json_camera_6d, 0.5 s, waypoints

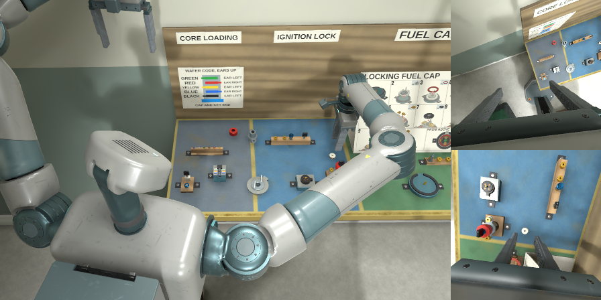R 401 -30 1410, 2 66 75, 0 -75 66, 46. L -271 -297 1105, 2 66 75, 98 13 -14, 128. Base. Camera 1133, -2 -66 -75
{"right": {"position": [0.401, -0.030, 1.410], "rotation": [-1.000, 0.011, 0.012, 0.000, -0.749, 0.662], "gripper": 0.046}, "left": {"position": [-0.271, -0.297, 1.105], "rotation": [0.190, -0.742, 0.643, 0.982, 0.131, -0.139], "gripper": 0.128}, "base": [0.000, 0.000, 0.000]}

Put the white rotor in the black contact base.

{"right": {"position": [0.400, 0.017, 1.457], "rotation": [-1.000, 0.015, 0.017, 0.000, -0.753, 0.658], "gripper": 0.046}, "left": {"position": [-0.272, -0.297, 1.104], "rotation": [0.191, -0.742, 0.642, 0.981, 0.130, -0.141], "gripper": 0.128}, "base": [0.000, 0.000, 0.000]}
